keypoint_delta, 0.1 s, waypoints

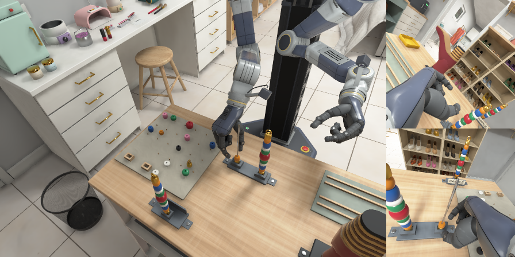R 69 593 480, 20 93 -32, -85 0 -52, 16, tips 15 25 124, 15 69 125, 6 43 74, -10 41 66, -21 39 59. L 287 478 433, -93 18 -32, -32 0 95, 21, tips 16 -21 125, 15 -72 125, 7 -44 74, -10 -40 66, -22 -39 60. Base. Camera 652, -7 71 70, 100 9 0

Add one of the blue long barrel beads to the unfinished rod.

R477485544492501487477501496t500498500i500501500m500500500r500500500l501500500 L500499501498501503501501495t500501500i500500500m500500500r500499499l500500500 B500500500
